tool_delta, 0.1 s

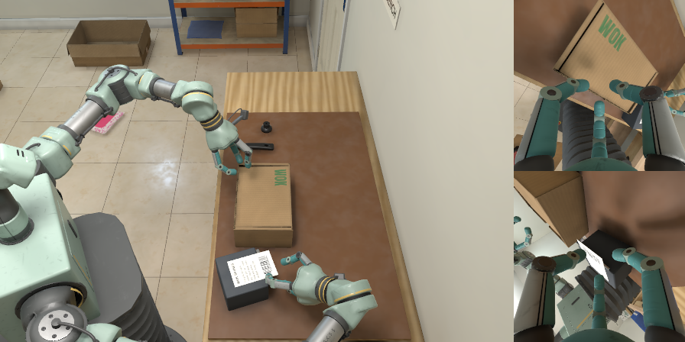R 44 977 538, -60 57 56, -38 41 -83, 47, tips 0 -31 147, 27 15 147, -28 16 147. L -64 905 850, 42 90 -15, 83 -44 -33, 36, tips 0 26 146, 22 -13 147, -22 -13 147. Base. Camera 1077, -1 74 67, 100 2 0

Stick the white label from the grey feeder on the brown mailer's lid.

R493495520500500500491t500506500i495497500m504498500 L500500500500500500501t500500500i500500500m500500500 B500500500
